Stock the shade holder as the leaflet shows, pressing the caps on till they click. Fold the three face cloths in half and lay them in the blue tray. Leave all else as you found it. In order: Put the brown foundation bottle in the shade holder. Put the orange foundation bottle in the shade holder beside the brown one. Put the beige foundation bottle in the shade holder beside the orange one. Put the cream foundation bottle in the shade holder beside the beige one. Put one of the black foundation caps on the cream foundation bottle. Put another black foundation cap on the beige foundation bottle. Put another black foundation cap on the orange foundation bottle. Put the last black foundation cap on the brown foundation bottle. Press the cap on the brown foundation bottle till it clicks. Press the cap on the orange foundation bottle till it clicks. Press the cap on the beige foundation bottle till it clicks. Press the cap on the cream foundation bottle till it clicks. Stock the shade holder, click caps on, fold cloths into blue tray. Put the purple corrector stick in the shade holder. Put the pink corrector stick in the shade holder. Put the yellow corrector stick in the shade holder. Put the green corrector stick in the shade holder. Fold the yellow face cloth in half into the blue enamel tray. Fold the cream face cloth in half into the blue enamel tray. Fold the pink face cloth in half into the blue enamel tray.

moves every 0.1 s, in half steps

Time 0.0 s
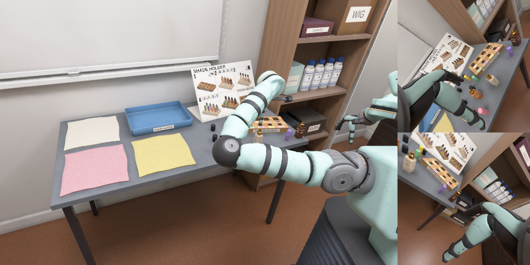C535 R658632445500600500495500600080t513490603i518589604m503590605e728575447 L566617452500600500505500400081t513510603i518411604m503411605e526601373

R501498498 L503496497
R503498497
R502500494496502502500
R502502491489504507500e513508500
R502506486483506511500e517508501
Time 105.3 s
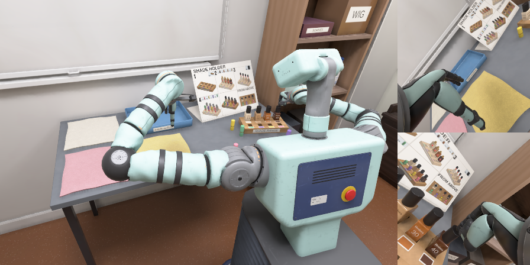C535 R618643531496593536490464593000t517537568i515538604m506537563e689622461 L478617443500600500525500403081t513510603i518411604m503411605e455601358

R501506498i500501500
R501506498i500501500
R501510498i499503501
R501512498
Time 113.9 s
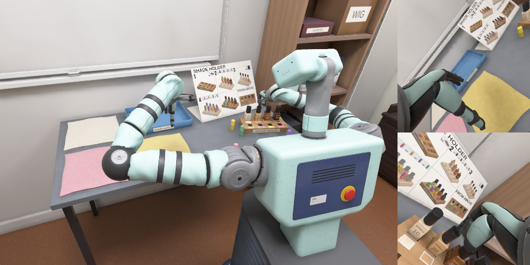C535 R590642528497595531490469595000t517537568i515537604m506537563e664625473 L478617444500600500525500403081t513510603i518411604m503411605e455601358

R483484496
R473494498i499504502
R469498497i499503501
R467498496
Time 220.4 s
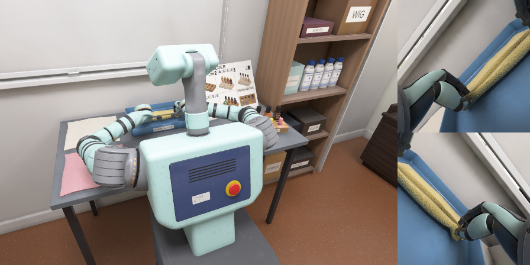C535 R477665535485592537465460585002t513532605i518549605m504546606e564633479 L432665516485592536536539415004t512470604i516454605m504454606e405637418

R509510476494500498500 L509510476494500498500
R510508479494500498500 L508506481494500498500
R507506482494500498500 L507506482496500499500
R506504484496500499500 L506506484496500499500
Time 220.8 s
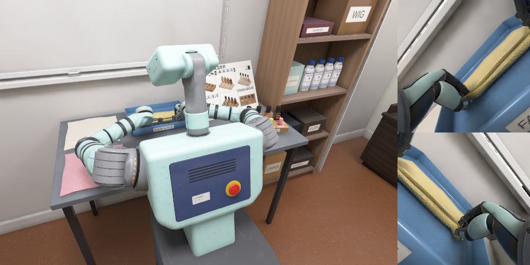C535 R478667531486593533464464586002t513532605i518548605m504546606e566634478 L433667512486593533536536414004t512470604i516454605m504454606e404638416

R505502488 L503502487496500499500
R501500493498500499500 L502500491
Re496492502
hold
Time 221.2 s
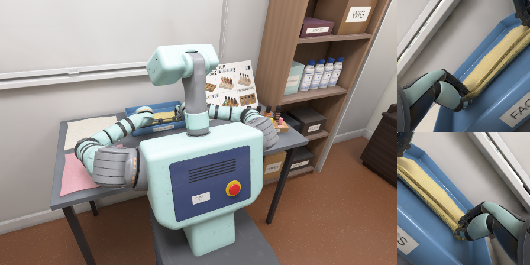C535 R479668530487594532464465587002t513532605i518548605m504546606e567634478 L434668511486594532536534413004t512471604i516454605m504454606e404639416

R501496498
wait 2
R500496497t502521491
R501496496t501514494i499492497m500496497 L500496497t502487496i501507497m500503498
Rt500497499i500505500m499508499 Lt501502500i502494500m500491500
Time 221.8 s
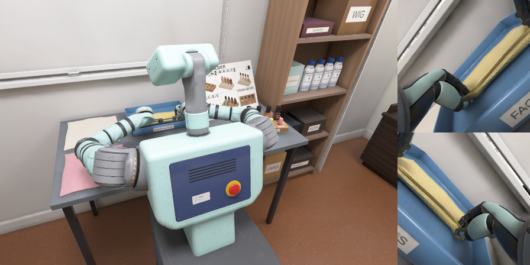C535 R479668529487594532464466587003t513532605i518549605m504547606e567634478 L434668511486594531536534413005t513471604i517453605m504453606e404639416

Rt499483500i500516500m499516499 Lt500515501i501482501m500487500
Rt499480500i500518500m500515500 Lt500518500i500481500m500483499
Rm500514500 L501496498i500485500m500486500
Rt500492500m500507500 Lt500507500i500494500m500492500
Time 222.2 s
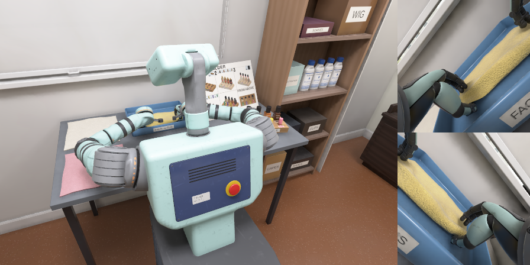C535 R479668529487594532464466587036t512515605i518565605m504563605e567634478 L434668511486594531536534413038t513486604i518435605m504436605e404639416

Ri500501500
Rt501497500
hold
hold
Rt500497500
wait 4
Rt501497500 L501498498
hold
hold
R502492494t500497501 L502492494t500502501
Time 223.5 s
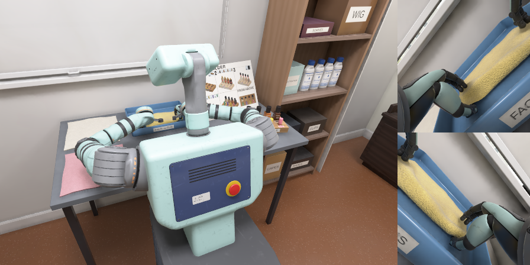C535 R479668529487594532464466587042t513512604i518567605m503566605e567634478 L434668511486594531536534413042t513488604i518433606m504433605e404639416

R505484488 L503486487501500498500
R507476485t500500501 L504478485t500501500
R506470484500500500500t500502500 L504472483500502500500t500499500
R506464484497500500500t500503499 L507464482498502499500
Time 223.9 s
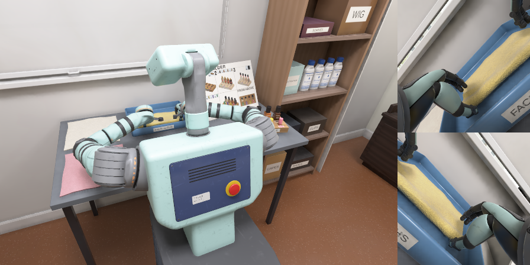C535 R480664527487594532464466587043t513510605i518567605m503566605e569632478 L435664508487594532536534413043t513489605i518433606m504433605e402638415

R506458484496500499500 L506458484497500497500
R506452484 L503452484496500499500
R504446485496500499500 L503446484494500498500e494474510
R499440489490500497500 L500440487491500495500e496466515
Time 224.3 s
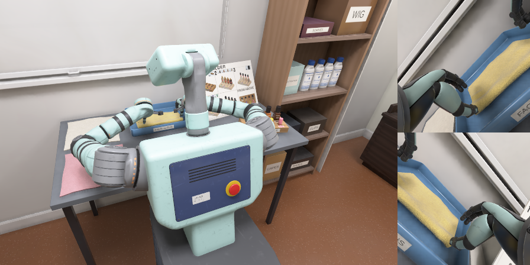C535 R481654524487595529464468588041t513512604i518567605m503566605e570628480 L436654505489595529536531412043t513488605i518433606m504433605e401634416

R495438490487500494500 L496438492488500495500e500464516
R494440495487500494500 L494440495487500497500e503462515
R494446495488500495500 L493446496488500495500
R495452496491500495500 L494452498490500497500
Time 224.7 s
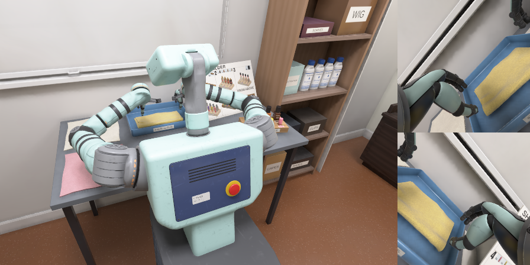C535 R480642522491598520463478590041t513512604i518567605m503566605e566620482 L435642504492598520537522410043t513488605i518433606m504433605e401626419

R494458498493500496500 L495456496491500498500
R495464496493500496500 L495464496493500496500
R497468497494500498500 L495470496494500498500
R497476497496500499500 L497476497496500499500
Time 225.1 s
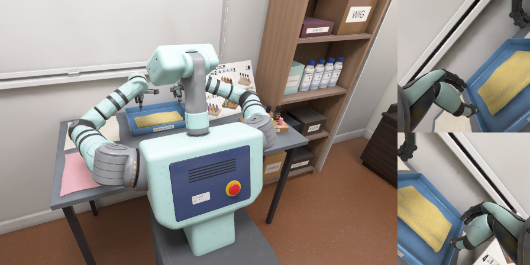C535 R479634522494599514462484591041t513512604i518567605m503566605e563614483 L434634503495599515537516409043t513488605i518433606m504433605e401621420

R500484497 L500482497
R500488497
R500492497500500500500
L500496497
